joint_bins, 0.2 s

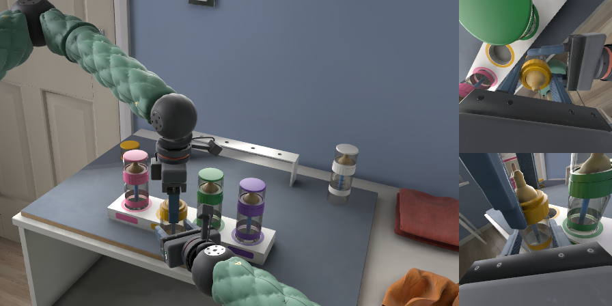R joints 86 56 -108 135 -16 -9 -89, 573 -1 74, 28 93 -22, 96 -29 0, 54. L joints 109 31 -103 124 -78 79 -127, 572 -1 126, 0 0 -100, -61 -79 0, 56. Torso joints 488. Base. Camera 63 -633 675, 65 61 -45, 71 -70 6

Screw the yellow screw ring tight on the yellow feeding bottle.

128 128 128 128 128 128 128 104 128 128 128 128 128 128 128 168 128 128 128 128
